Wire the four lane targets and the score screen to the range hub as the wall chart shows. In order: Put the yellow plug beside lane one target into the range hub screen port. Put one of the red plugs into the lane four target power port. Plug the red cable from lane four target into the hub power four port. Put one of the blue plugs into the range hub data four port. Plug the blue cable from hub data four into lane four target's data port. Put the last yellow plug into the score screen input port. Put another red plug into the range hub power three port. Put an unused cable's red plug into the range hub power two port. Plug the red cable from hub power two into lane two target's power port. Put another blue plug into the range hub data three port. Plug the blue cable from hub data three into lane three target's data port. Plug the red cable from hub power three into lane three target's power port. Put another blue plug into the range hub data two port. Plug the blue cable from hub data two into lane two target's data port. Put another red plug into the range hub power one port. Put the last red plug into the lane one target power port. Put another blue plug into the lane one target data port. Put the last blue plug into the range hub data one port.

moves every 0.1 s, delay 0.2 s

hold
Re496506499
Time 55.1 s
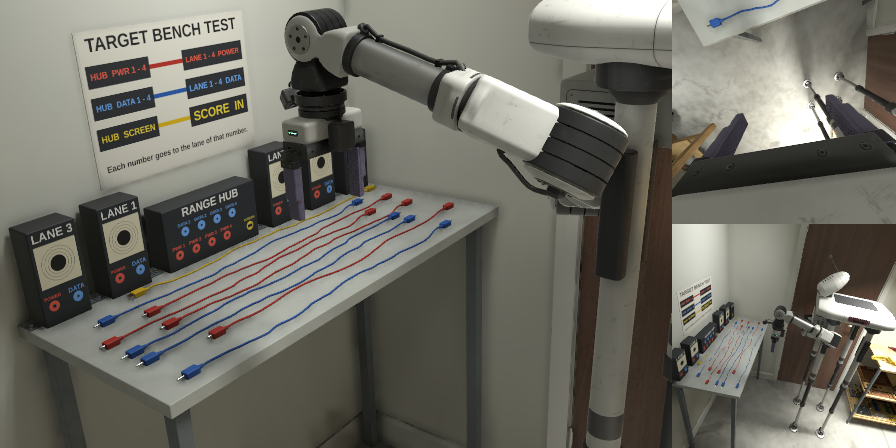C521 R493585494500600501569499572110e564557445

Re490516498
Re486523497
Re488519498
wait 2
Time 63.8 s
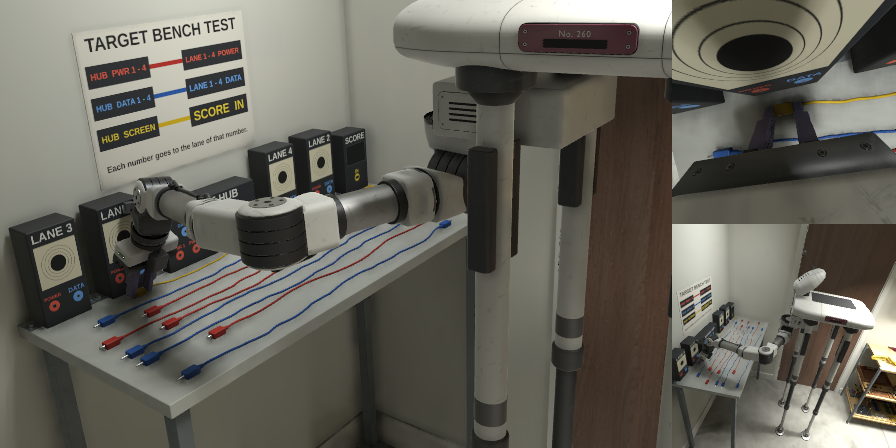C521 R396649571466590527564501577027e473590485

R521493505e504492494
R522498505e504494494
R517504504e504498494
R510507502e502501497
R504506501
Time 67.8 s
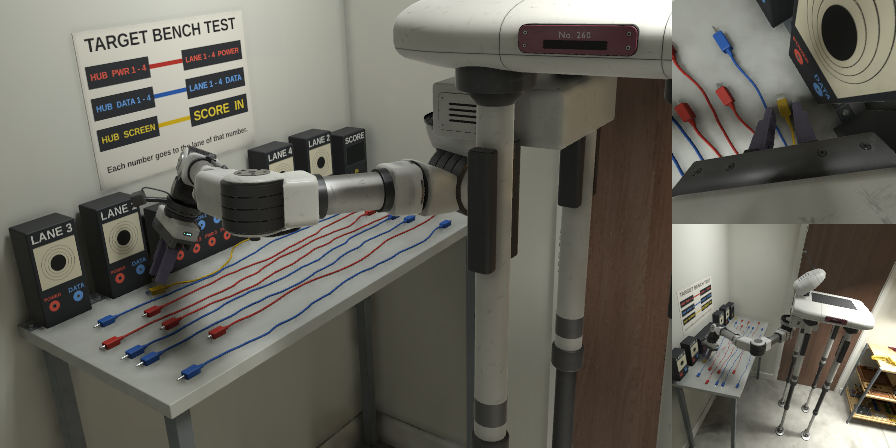C521 R405644573458590486447489584025e466583498

R500499500501485501500
R500499500501487501500
R500499500500491501500
R499500500500495500500e499498504
R500500500500498500500e500497501
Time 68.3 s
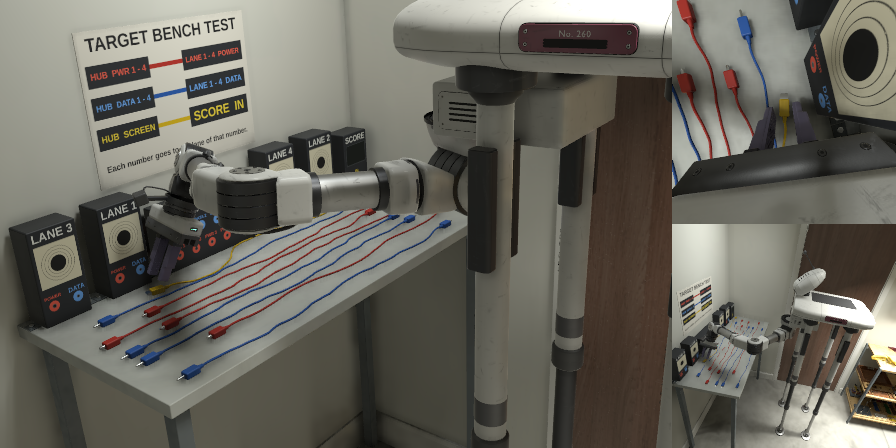C521 R405643573462589476426486566025e464584504

hold
hold
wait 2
R499501500499503499500
R499503500498506498500
R499504500497508497500
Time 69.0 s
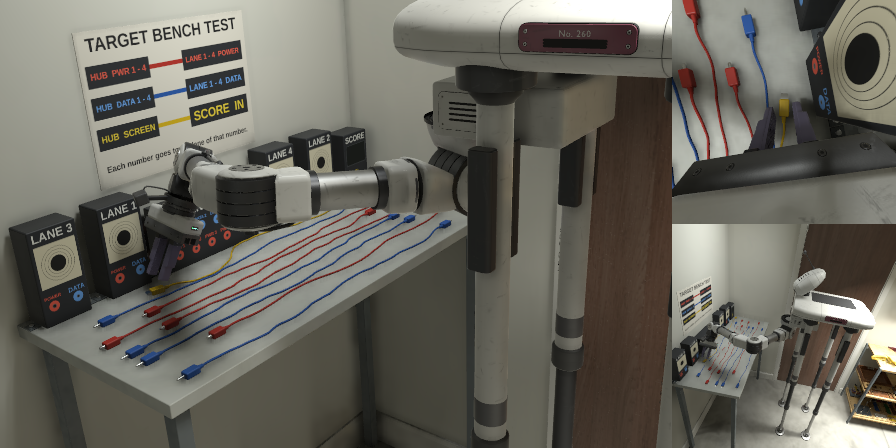C521 R405643573462589475424486564025e464584505

R499504500497509497500
R499504500497510497500
R499504500497509498500
R499505499497509498500
R499507500498508498500
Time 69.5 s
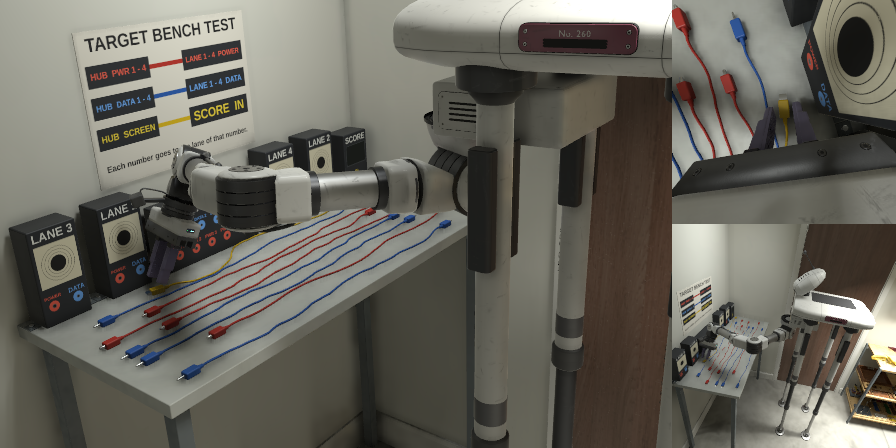C521 R405645573463590476433492574025e464584505

R499511499
R500512500499502500475e500502500
R500509500
R500504501500500500500
R500501500
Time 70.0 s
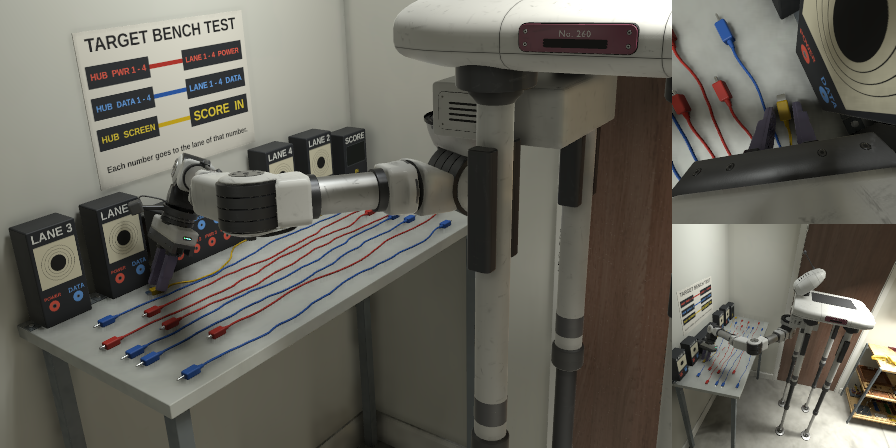C521 R404649573463590477441496581025e464585505

hold
hold
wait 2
R506490499500503500500
R513479498500507500500
R524470498500512500500
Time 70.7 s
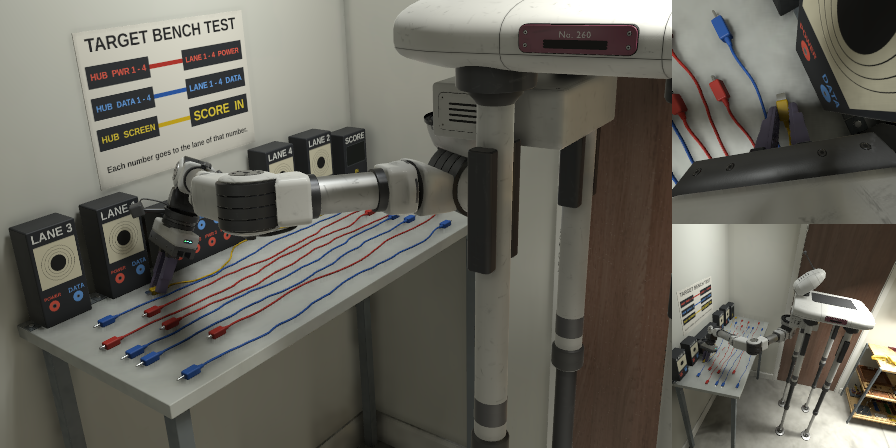C521 R405650573463590477441496581015e464585505

R533471501499517499500e511480477
R538475507499520499500e510481482
R538480513499521499500e508485487
R537487522499521500500e503491497
R536492530499521500500e499494504
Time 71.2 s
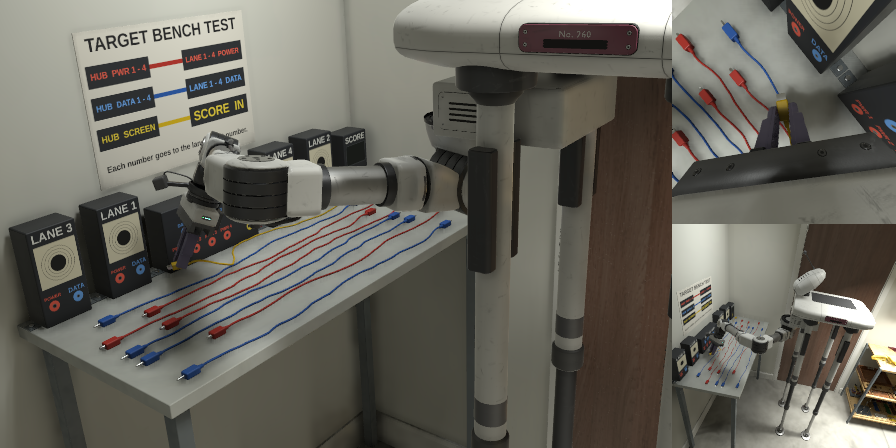C521 R419637575458590487464497593015e468578496

R535496536499521500500e495497513
R535498540500521499500e493500517
R535500541500522499500e492500521
R535501542500522499500e492500523
R534501541499521500500
